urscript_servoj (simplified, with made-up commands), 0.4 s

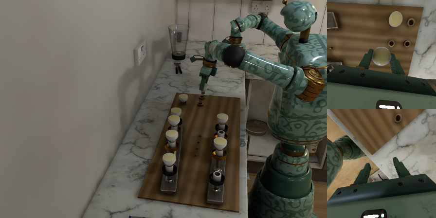R joints 112 65 -90 132 140 -110 40, 353 -240 1115, 5 9 -99, 89 -45 0, 64. L joints 117 4 -111 86 127 -82 90, 490 -34 1069, 18 -3 -98, -20 -98 0, 48. Torso joints 360. Base. Camera 372 1489 1821, 18 -84 -51, -98 -20 -1
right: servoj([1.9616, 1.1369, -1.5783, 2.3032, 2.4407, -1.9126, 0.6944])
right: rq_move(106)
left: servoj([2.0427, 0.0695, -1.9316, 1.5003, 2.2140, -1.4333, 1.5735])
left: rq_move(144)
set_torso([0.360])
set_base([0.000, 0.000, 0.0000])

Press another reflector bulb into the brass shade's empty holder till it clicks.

right: servoj([1.9618, 1.1360, -1.5789, 2.3040, 2.4401, -1.9130, 0.6962])
left: servoj([2.1534, 0.3678, -1.9639, 1.8335, 2.2034, -1.4282, 1.5852])
left: rq_move(167)
set_base([0.000, 0.000, 0.0001])
